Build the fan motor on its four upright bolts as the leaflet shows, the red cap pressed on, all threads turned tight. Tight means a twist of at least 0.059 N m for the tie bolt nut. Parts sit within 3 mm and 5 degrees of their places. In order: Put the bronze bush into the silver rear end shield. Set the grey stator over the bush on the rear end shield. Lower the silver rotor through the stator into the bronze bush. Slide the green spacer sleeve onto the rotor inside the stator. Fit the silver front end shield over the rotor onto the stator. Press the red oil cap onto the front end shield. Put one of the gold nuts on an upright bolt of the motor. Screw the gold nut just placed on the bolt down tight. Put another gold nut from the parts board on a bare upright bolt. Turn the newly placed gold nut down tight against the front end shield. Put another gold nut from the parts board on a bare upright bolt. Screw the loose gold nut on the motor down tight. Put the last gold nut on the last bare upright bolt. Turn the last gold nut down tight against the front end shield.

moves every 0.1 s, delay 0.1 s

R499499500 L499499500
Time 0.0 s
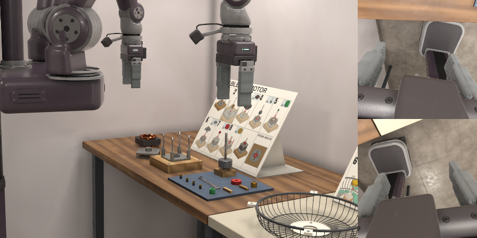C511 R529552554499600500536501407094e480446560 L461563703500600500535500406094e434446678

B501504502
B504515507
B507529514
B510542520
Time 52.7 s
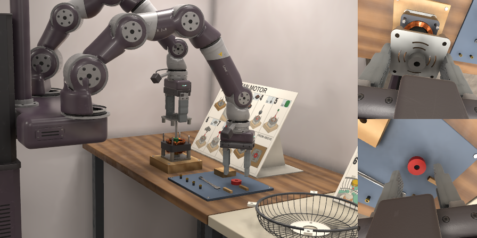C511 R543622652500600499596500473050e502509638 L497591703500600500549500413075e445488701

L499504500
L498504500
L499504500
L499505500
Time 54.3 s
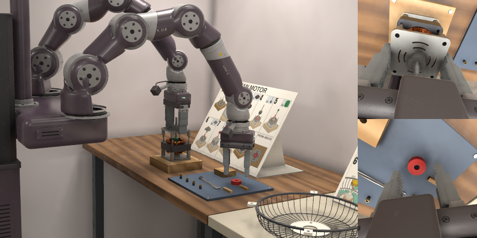C511 R543622652500600499596500473050e502509638 L497600703500600500549500413075e449493701

L498505500
L498504500
L499504500
L499505500
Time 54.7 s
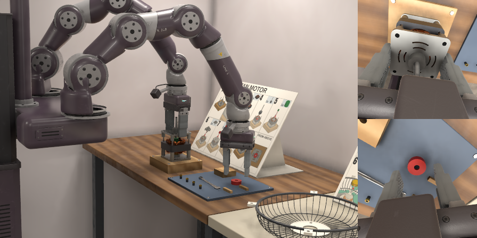C511 R543622652500600499596500473050e502509638 L497603703500600500549500413075e450494701

L499505500
L498504500
L498504500
L499505500
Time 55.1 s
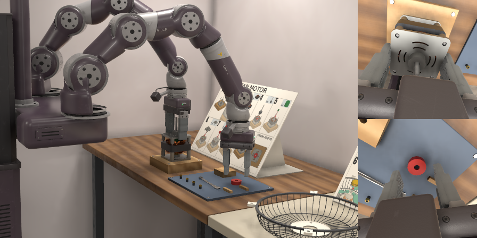C511 R543622652500600499596500473050e502509638 L497605703500600500549500413075e451496701

L499504500
L499502500
hold
hold
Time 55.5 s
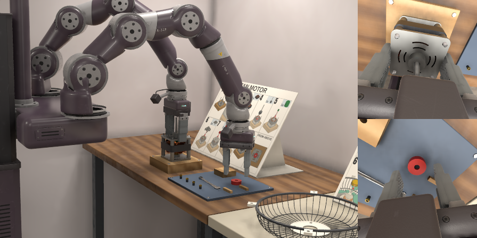C511 R543622652500600499596500473050e502509638 L497607703500600500549500413075e452497701

L499499500
hold
hold
hold
L499499500500500500519
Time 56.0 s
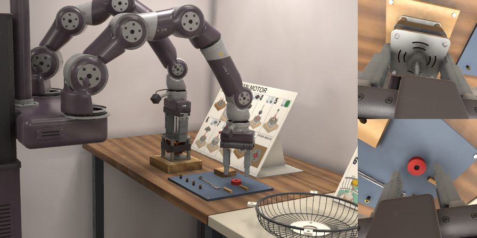C511 R543622652500600499596500473050e502509638 L497607703500600500549500413075e452497701

hold
hold
hold
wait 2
R499505501 L498490501
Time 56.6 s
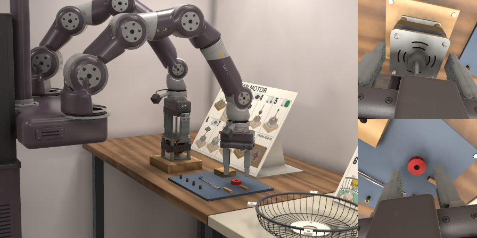C511 R543622652500600499596500473050e502509638 L498607703499600500549500413094e452497701

R499512502 L495481502
R499514502 L484478506
R498512501500500500460 L472478511
R498506500500500499460 L464481518
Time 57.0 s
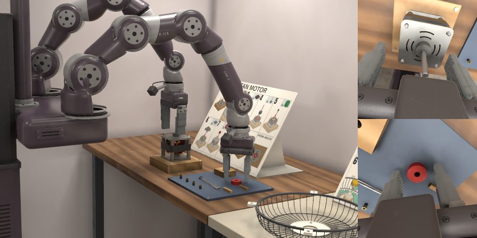C511 R543627652500600499596500473047e503512639 L493599705500600500549500413094e447492702

R499501500500500499468 L460484524
L459487529
L461488533
L464490537
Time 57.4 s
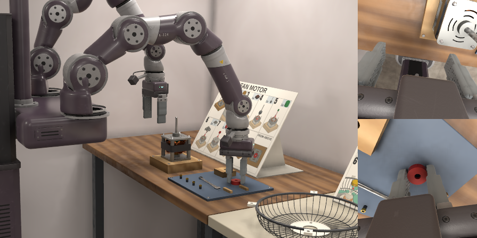C511 R543628652500600499596500473029e504513639 L477593716501600500549500413094e435482706

L466491540
L471492542
L474493545
L478494547
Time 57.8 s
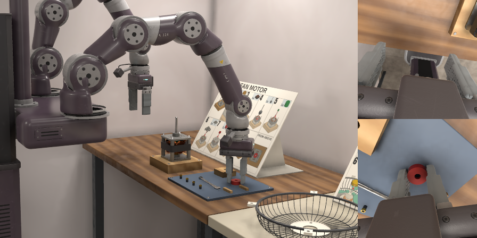C511 R543628652500600499596500473029e504513639 L464589733500600499549499413094e425478713

L483494549
L488496550
L491498549501500500500
L495500539
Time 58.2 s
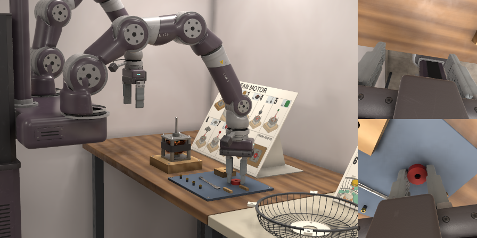C511 R543628652500600499596500473029e504513639 L458587754500600499549499413094e422478723

L498502529
L499502516
hold
hold
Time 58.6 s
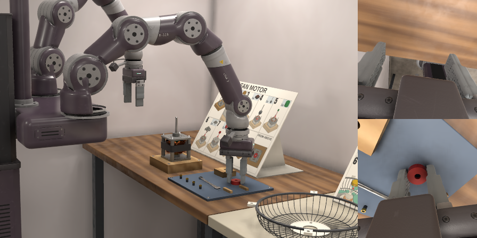C511 R543628652500600499596500473029e504513639 L457588764500600499549499413094e422481729

hold
hold
hold
L501500499
hold
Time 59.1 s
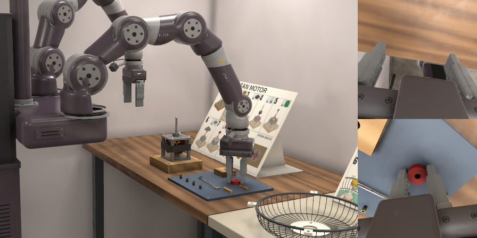C511 R543628652500600499596500473029e504513639 L457588764500600500549500413094e422481729

hold
hold
R499488500500501500500
R498475502500503500500
R491465509500507500500
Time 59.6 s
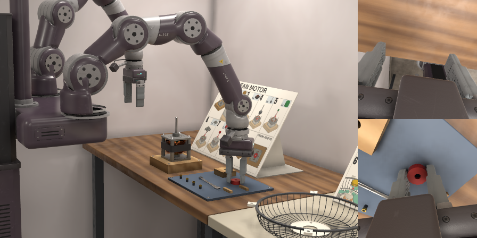C511 R543626652500600499596500473029e503512639 L458588764500600500549500413094e423481729

R483463517500512500500
R477462524500514500500
R472464529500514501500
R470468532500513501500
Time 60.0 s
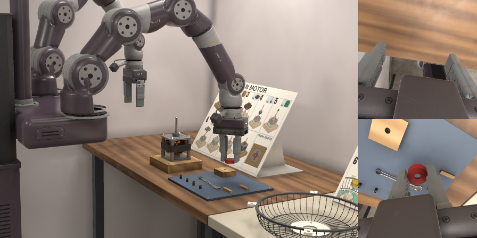C511 R537611659501600499591498458029e495500641 L458588764500600500549500413094e423481729

R469470534501513501500
R467472535501513501500
R466474535501513501500
R466476536501513501500
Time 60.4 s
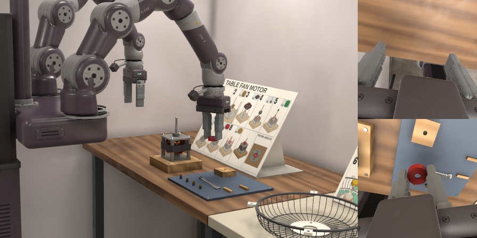C511 R524598673501600499581498441029e483490647 L458588764500600500549500413094e423481729

R465479537501513501500
R464481538500514501500
R464483538500514501500
R466488536501514501500
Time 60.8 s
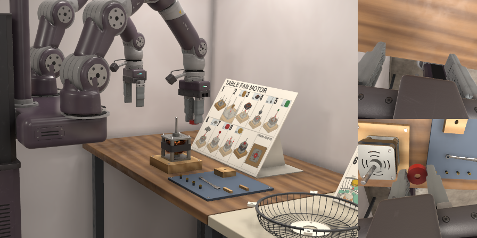C511 R510588689501600498567498426029e472485652 L458588764500600500549500413094e423481729

R470493532501514501500
R480499521501512501500
R490503509501508501500
R496503503
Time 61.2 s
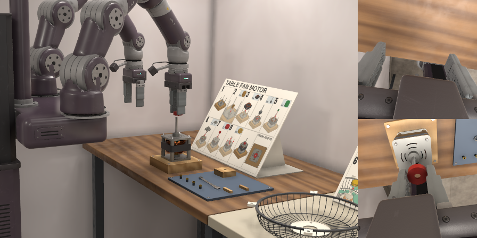C511 R498585703500600498552498415029e466485658 L458588764500600500549500413094e423481729

hold
hold
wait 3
R500499498
hold
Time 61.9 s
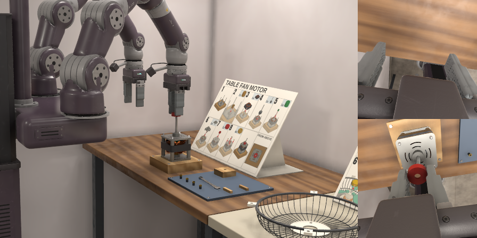C511 R497586704500600499549499413029e466486658 L458588764500600500549500413094e423481729

hold
R499499498
hold
hold
R500502499
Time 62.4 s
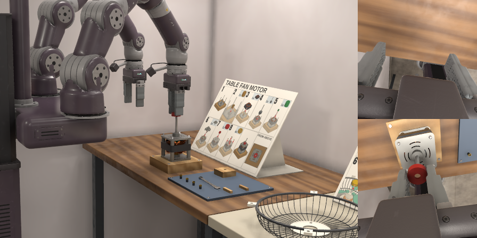C511 R497586703500600499549499413029e466486658 L458588764500600500549500413094e423481729

R500504498
R500504498
R500504498
R499504499
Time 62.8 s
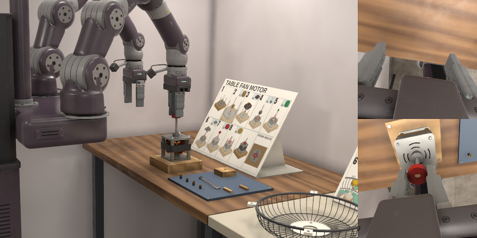C511 R497588703500600499549499413029e467486659 L458588764500600500549500413094e423481729

R499503499
R500503499
R500504498
hold
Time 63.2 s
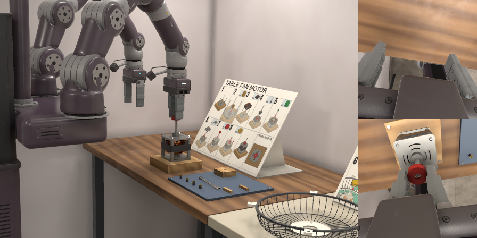C511 R497589703500600499549499413029e467487659 L458588764500600500549500413094e423481729

R499500499
hold
hold
R500509499
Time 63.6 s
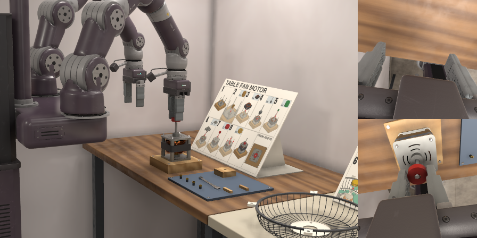C511 R497590703500600499549499413029e467488660 L458588764500600500549500413094e423481729

R500519499
R500521499
R499518499
R499512498
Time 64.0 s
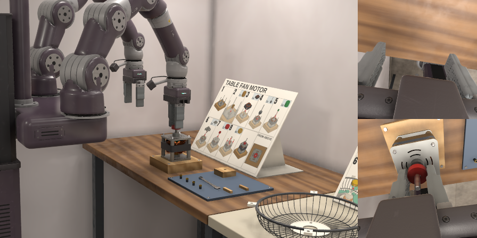C511 R497598703499600499549499413029e469491662 L458588764500600500549500413094e423481729

R499507498
R499506499
R500507499
R500510499
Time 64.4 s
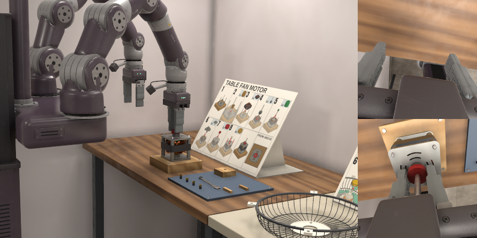C511 R497600703500600499549499413029e470493663 L458588764500600500549500413094e423481729

R500511498
R499506498
R499506498
hold
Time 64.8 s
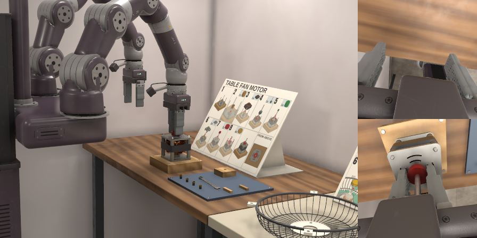C511 R497602703500600499549499413029e471494664 L458588764500600500549500413094e423482730

hold
R499503498
R499500498
hold
R499500498500500500511
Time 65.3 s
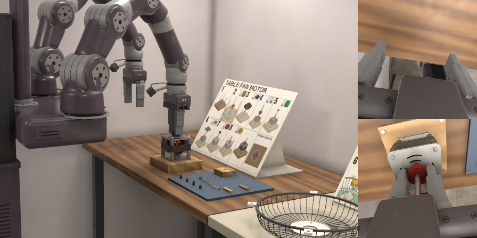C511 R497602703500600499549499413029e470494664 L458588764500600500549500413094e423482730

hold
hold
hold
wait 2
R500484499
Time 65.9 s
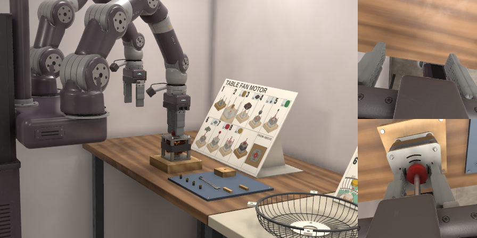C511 R497602703500600499549499413040e470494664 L458588764500600500549500413094e423481729

R500468499
R499459499
R499460497500500500478
R501471488
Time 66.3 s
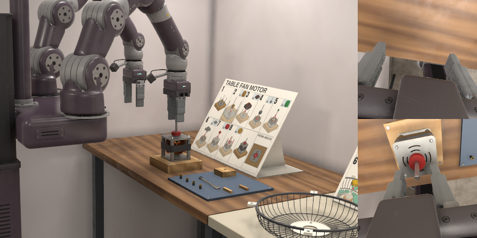C511 R497591703500600499549499413040e467488660 L458588764500600500549500413094e423481729

R503486478
R504505466
R504519457
R504528455
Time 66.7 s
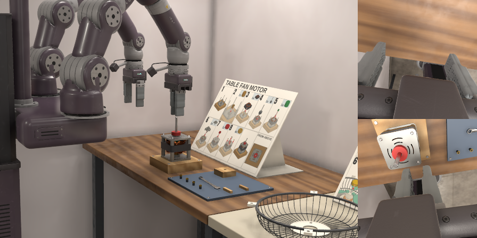C511 R498587692500600499549499413018e466482653 L458588764500600500549500413094e423481730

R504533457
R504537460
R504540462
R504543465
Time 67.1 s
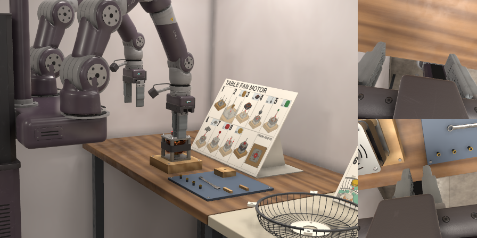C511 R500602674499600499549500413018e471485648 L458588764500600500549500413094e423481729

R503543469
R502538477
R501529487
R500516494
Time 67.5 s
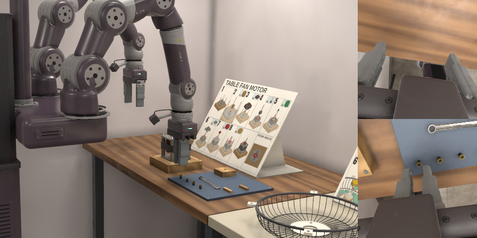C511 R501619663499600499549500413018e481495648 L458588764500600500549500413094e423481729

hold
hold
R499499499
R499500499
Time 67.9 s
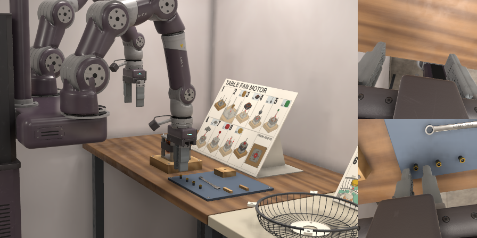C511 R501621662500600499549499413018e483498649 L458588764500600500549500413094e423481729

R500506501
R500511502500499500500
R499512501
R500509500
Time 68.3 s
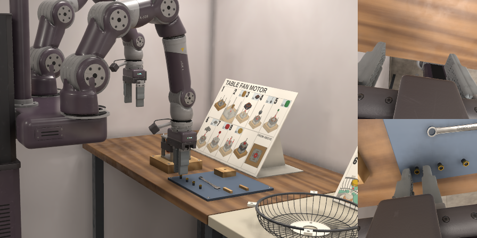C511 R501625662500600499550499413018e484500650 L458588764500600500549500413094e423481729

R499504499
hold
hold
hold
